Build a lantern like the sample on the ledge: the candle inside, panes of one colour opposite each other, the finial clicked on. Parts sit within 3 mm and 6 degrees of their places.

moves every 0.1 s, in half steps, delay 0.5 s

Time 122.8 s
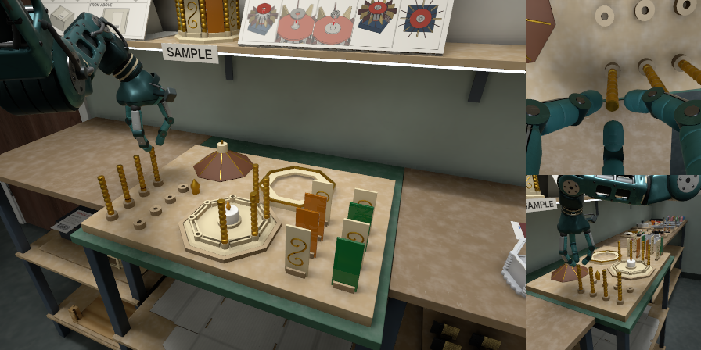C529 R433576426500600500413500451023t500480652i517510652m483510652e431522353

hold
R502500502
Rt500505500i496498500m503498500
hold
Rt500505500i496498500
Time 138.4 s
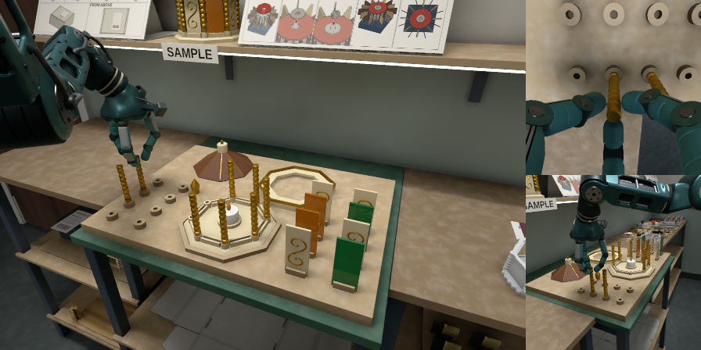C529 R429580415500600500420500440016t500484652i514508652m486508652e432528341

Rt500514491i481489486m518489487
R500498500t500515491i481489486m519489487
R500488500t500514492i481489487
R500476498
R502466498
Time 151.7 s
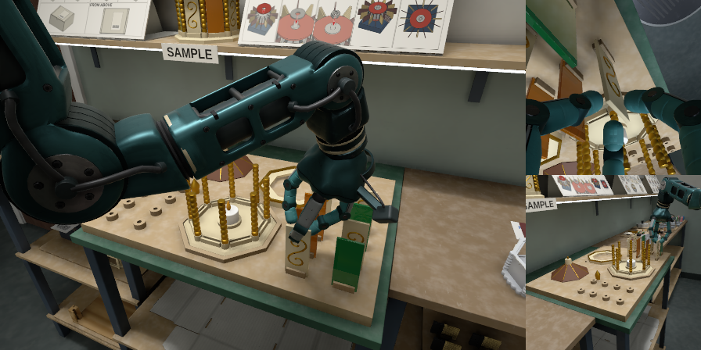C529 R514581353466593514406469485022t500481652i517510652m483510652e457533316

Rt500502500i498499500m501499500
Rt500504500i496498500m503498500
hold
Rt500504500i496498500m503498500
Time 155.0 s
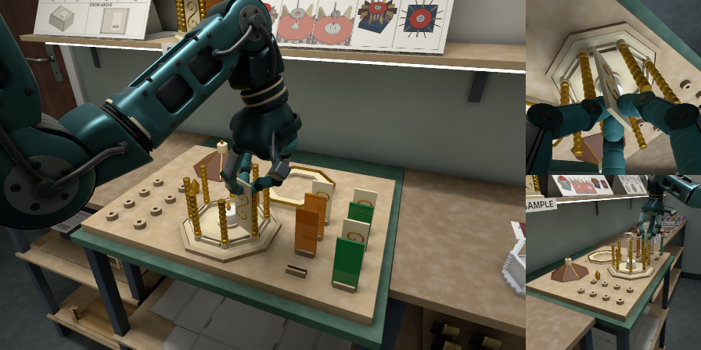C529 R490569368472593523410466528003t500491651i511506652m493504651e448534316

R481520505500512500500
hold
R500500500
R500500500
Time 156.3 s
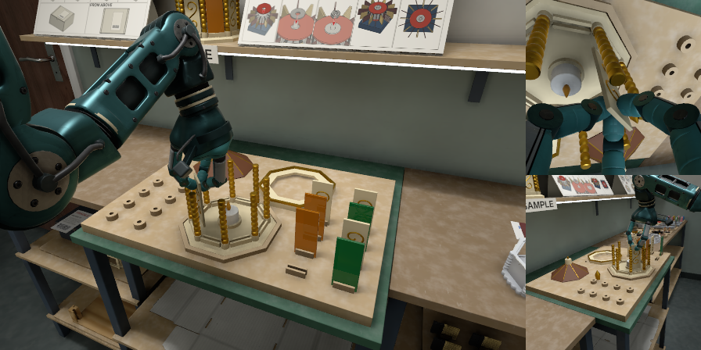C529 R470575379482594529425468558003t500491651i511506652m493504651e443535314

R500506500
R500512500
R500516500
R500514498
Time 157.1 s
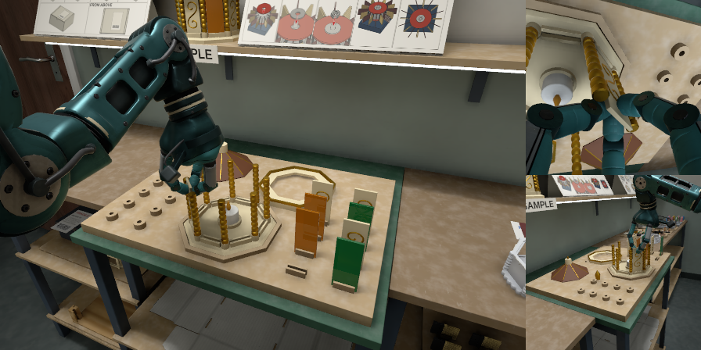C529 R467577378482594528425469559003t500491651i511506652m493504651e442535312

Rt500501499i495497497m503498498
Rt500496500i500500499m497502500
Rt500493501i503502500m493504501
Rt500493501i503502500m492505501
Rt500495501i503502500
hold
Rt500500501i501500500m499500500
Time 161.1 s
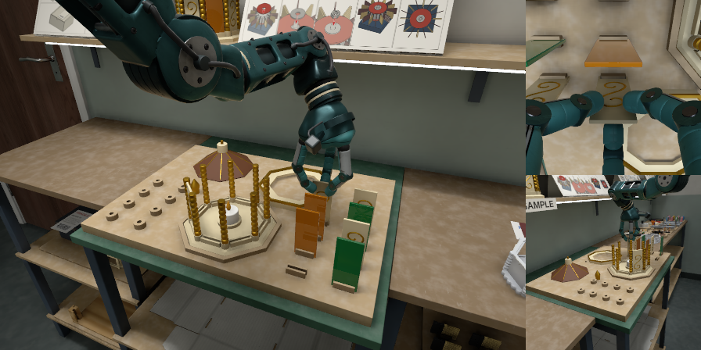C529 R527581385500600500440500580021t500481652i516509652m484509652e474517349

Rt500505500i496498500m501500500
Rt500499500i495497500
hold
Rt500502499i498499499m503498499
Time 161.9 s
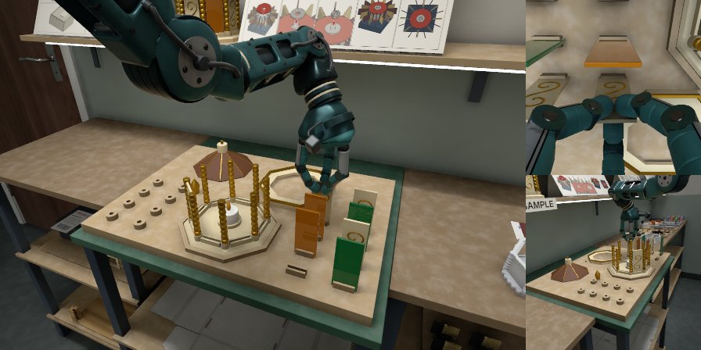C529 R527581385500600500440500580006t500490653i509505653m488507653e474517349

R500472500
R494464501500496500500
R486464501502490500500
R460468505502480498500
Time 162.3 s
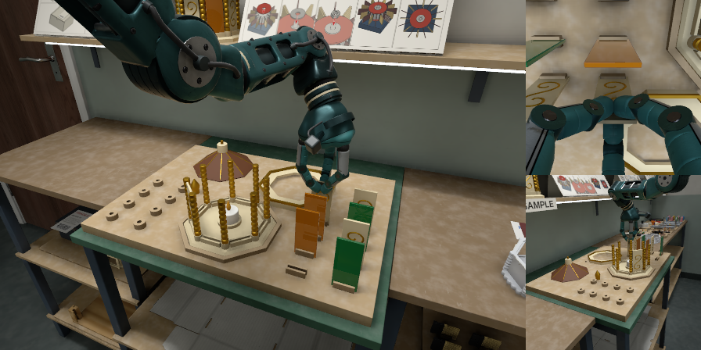C529 R527581385500600500440500580003t500492652i507504652m489506653e474517349

R435474509504472499500
R417482512504466501500
R409486510504462501500
R407488508504460501500
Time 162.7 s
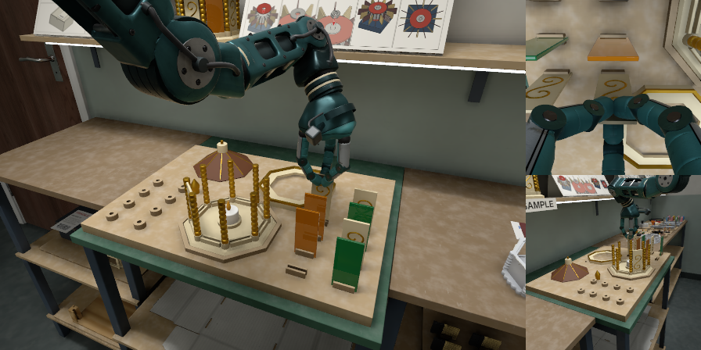C529 R527577385500600500439500579002t500492652i507504652m489506653e474517349

R409490508504462501500
R411494510504462503500
R410500514502462502500
R411510521502462500500
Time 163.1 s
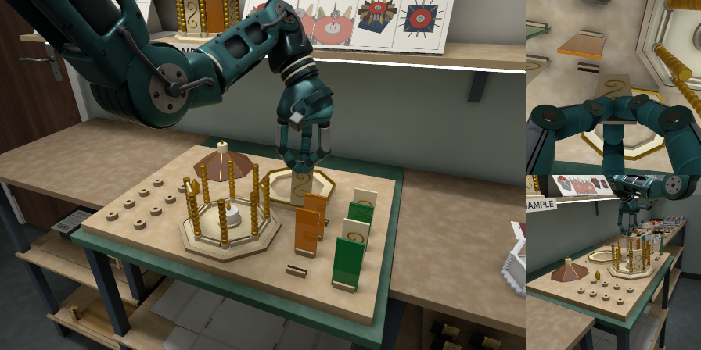C529 R515571387500600503426498567002t500492652i507504652m489506653e465523344

R416520526502464500500
R439526526500470500500
R461528524500478500500
R481520515500488500500
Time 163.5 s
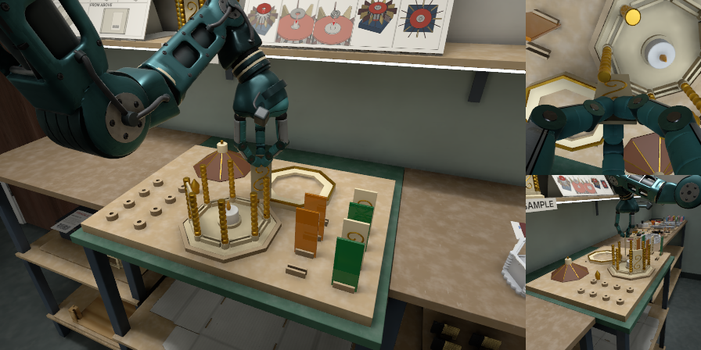C529 R496569389499600505410497543002t500492652i507504652m489506653e454529337

hold
hold
hold
R497500508498500498500
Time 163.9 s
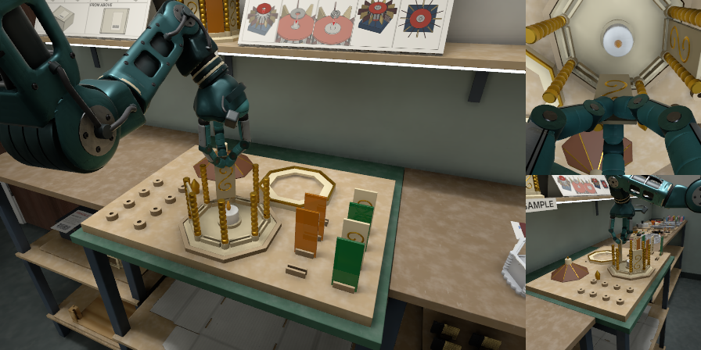C529 R479572394498600505402497519002t500492652i507504652m489506653e447531333

R493502515497500495500
R493502517
R496504513
hold
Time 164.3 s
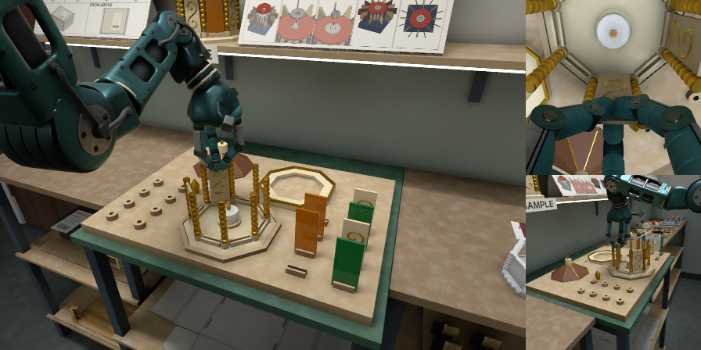C529 R477575396498600505401497514002t500492652i507504652m489506653e446531333

hold
hold
R500506500
R498514500
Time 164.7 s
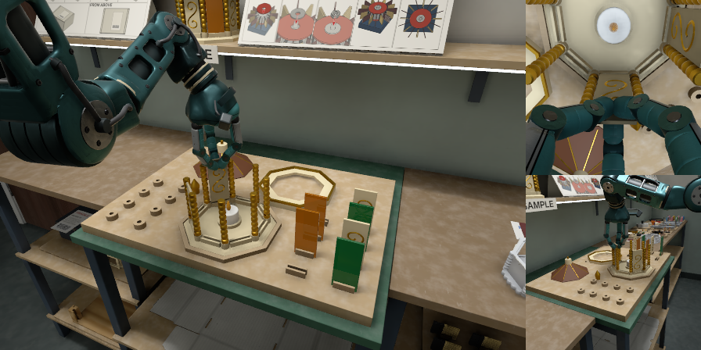C529 R476575398500600504401499514002t500492652i507504652m489506653e446530335

R498516500
R500514500
hold
R500504500
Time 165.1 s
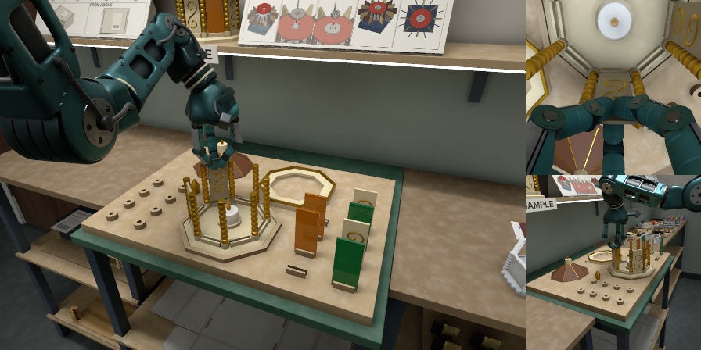C529 R476575399500600504401499514002t500492652i507504652m489506653e446530336

hold
hold
Ri493496496
Rt500503498i496498497m506496496
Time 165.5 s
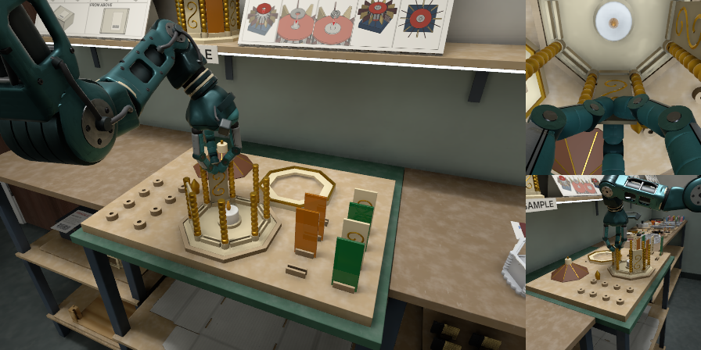C529 R476578399500600504401499514002t500492652i507504652m489506653e446530335

Rt500496500i503502500m501500499
Rt500492501i507504501m497502500
Rt500491501i508504501m496502500
Rt500493501i507504501
Rt500498500i503502500
hold
Ri499500500
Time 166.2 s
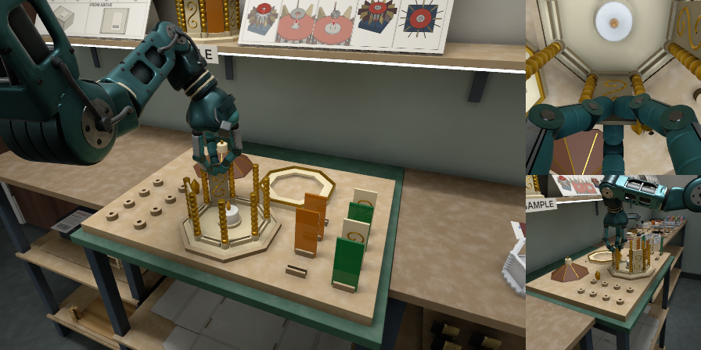C529 R476579399500600504401499514005t500490651i508505651m488507652e446530335

hold
hold
R500484500
R502468500
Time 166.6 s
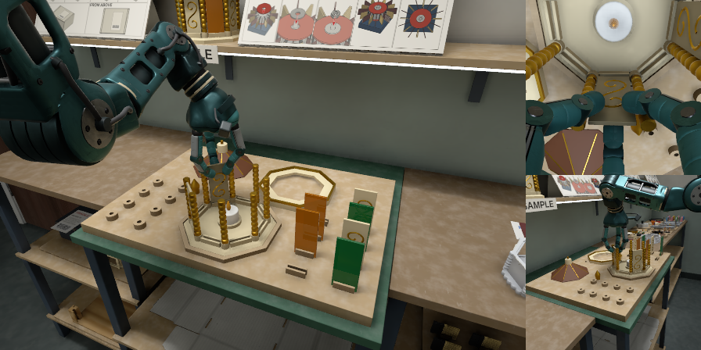C529 R476579399500600504401499514018t500483653i515509652m485509652e446530335

R505462497500504500500
R512466492498508500500
R530476479498514500500m501500500
R549484464500520500500t500499500i501500500m499500500
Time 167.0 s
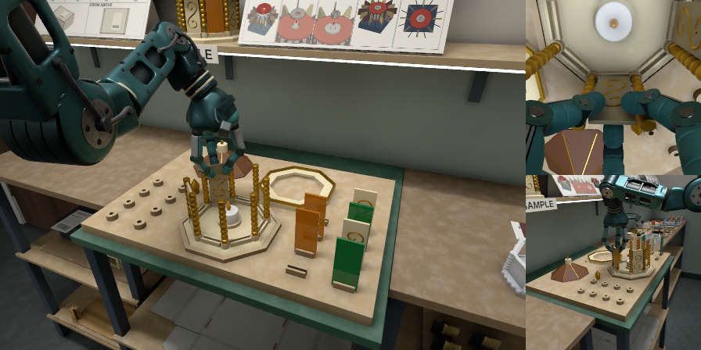C529 R476579399500600504401499514018t500483652i515508652m485509652e446530335

R568492449500524500500
R580496441498528500500
R585498436498530502500
R585500436498530502500t500499500i501501500
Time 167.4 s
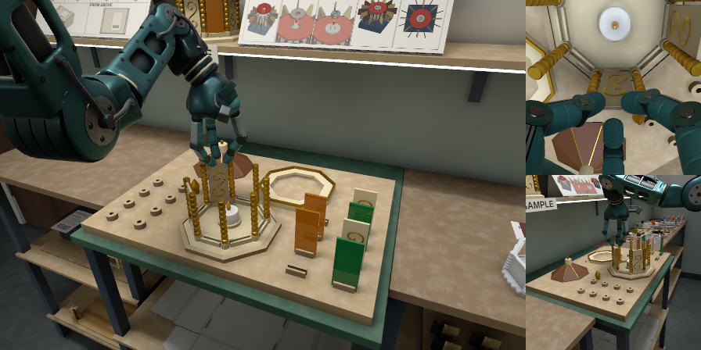C529 R477571398500600503402500518018t500483652i514508652m485509652e446530336

R586504438498530500500
R586504438498530498500m499501500
R586506438498530500500
R584506438498530500500
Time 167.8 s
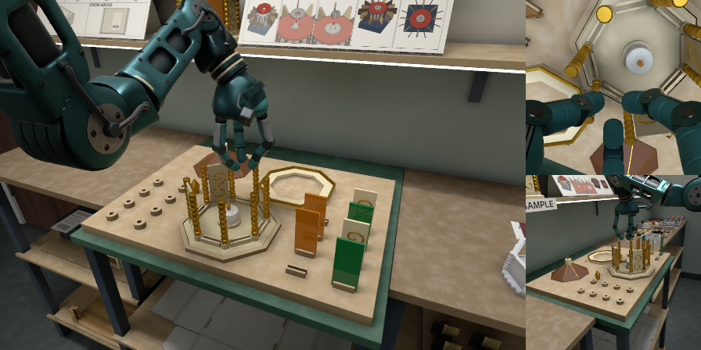C529 R492570387501600503407499535019t500482652i515509652m484509653e450530334

R584508438496530499500
R584510438496530499500
R577512443498528500500
R568516451498524498500
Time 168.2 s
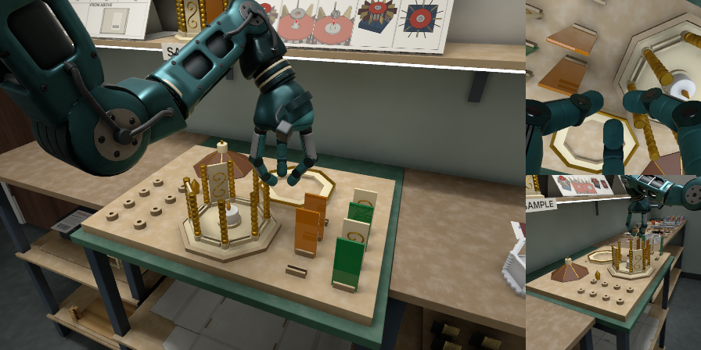C529 R510570374500600502416499555021t500481652i516509652m484509653e456530331

R544522467498518498500
R524528482498514500500
R507534493
R502534498
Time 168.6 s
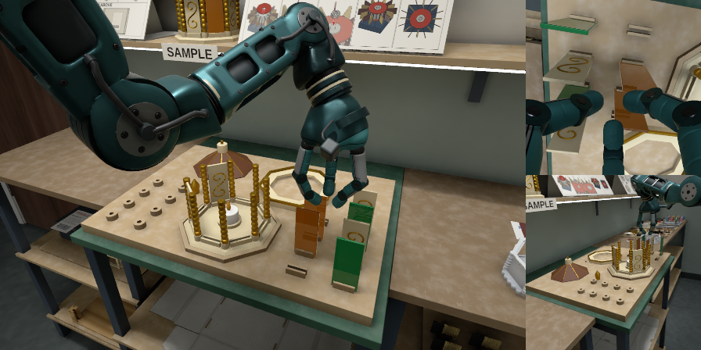C529 R527572361499600501430499572021t500481652i516509652m483510653e465528331

R500522500500500498500
hold
hold
R500500500
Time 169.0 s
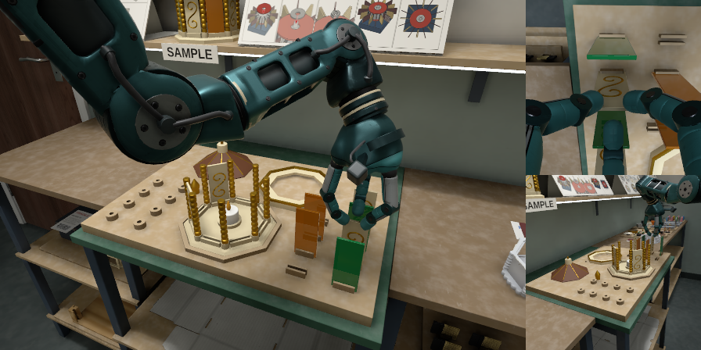C529 R536577354499600500440500580021t500481652i516509652m483510653e471526331

Rt500503500i498499500m503499500
Rt500505500i496498500m505497500
Rt500505500i496498500
Rt500505500i495497500m505497500
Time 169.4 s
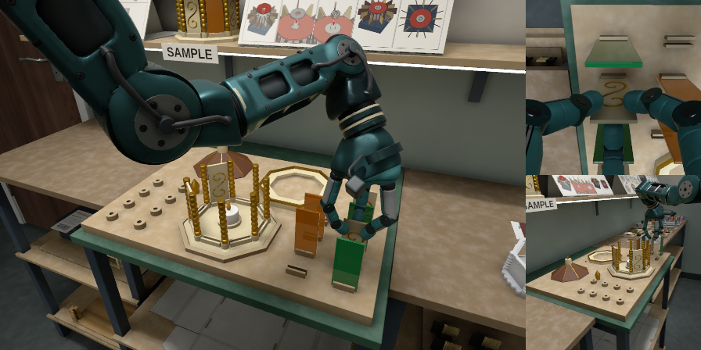C529 R536581354500600500440500580021t500481652i516509652m483510653e471526331

Rt500505500i495497500m505497500
Rt500505500i495497500m505497500
Rt500501500i495497500m501500500
Ri494497499
Rt500503498i496498497m506497497
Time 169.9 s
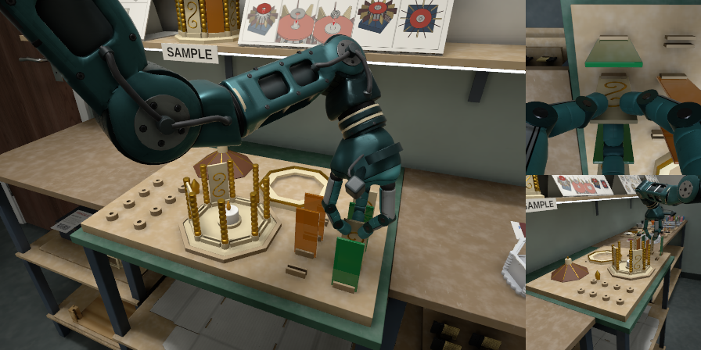C529 R536581354500600500440500580012t500486653i513507653m487507653e471526330

Rt500507497i493496495m510494495
R500498500t500508496i492495494m512493493
R500486500t500507497m512493494
R498472500
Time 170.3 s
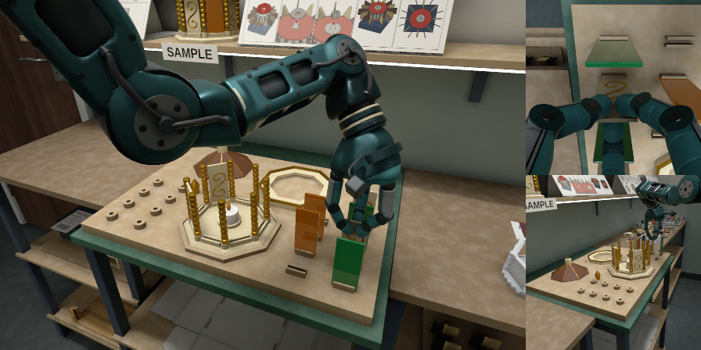C529 R536581354500600500440500580006t500489653i509505654m489506654e471526331

R494464501500496500500
R486466501500488500500
R465472504502478500500
R442480506502472500500
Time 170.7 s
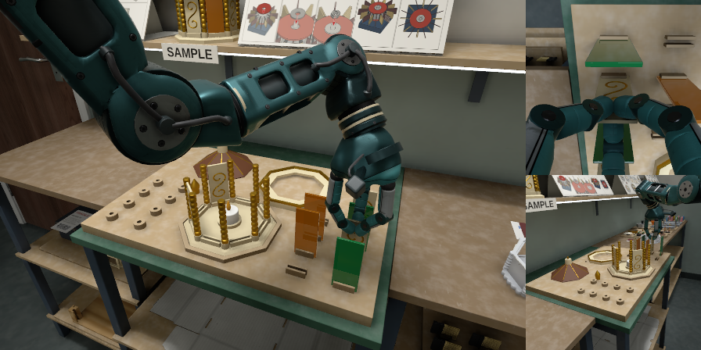C529 R536581354500600500440500580003t500491652i507504652m490506653e471526331

R428488507502466500500
R419494508502462500500
R419496510502462500500
R421498512504462501500
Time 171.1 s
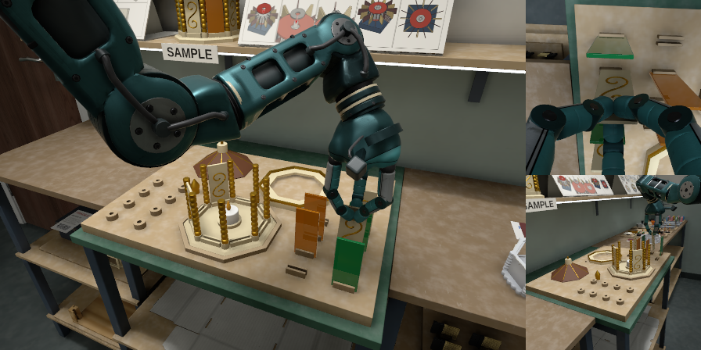C529 R534574355500600500435500576003t500492652i507504652m490506654e470527330

R420500514504462501500
R418502516504462501500
R418504516504462503500
R422506518504464503500
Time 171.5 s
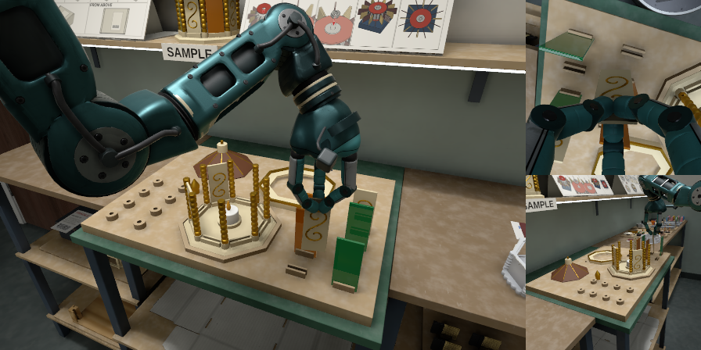C529 R519572356500600502419499558002t500492652i507504652m490506654e458531324

R439512522504470503500
R460518519502478500500
R481514513502488502500
hold
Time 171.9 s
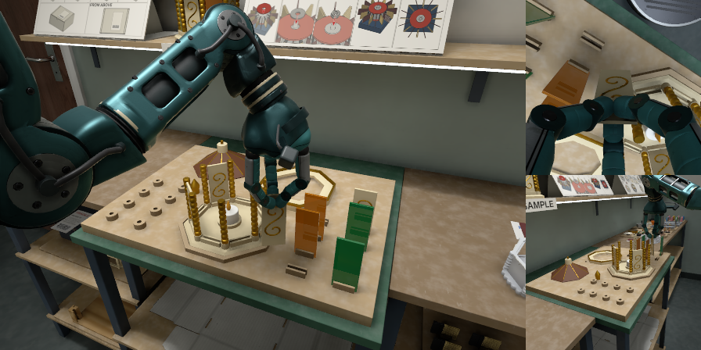C529 R502571360500600504406499534002t500492652i507504652m490506654e447534316

hold
R500500500
hold
R497500506507500497500
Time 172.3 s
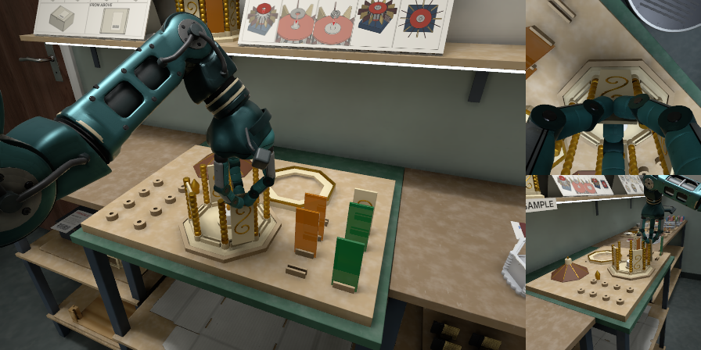C529 R490574364498600505401498514002t500492652i507504652m490506654e441535310

R494500511511498498500
R494504513
R496504513502500498500
R496504509
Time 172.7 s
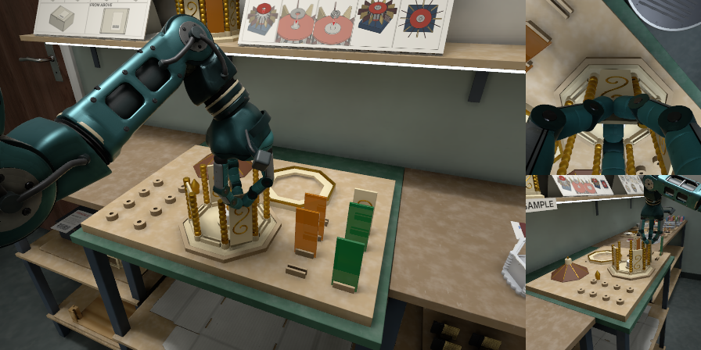C529 R490574364497600506401497514002t500492652i507504652m490506654e441535309

hold
hold
hold
R500506500
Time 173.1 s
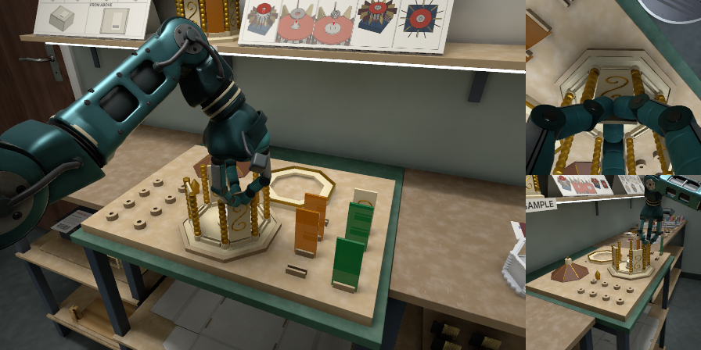C529 R489575366498599510401497513002t500492652i507504652m490506654e440535308

R500512500
R500516500
R500514500
R500510498
hold
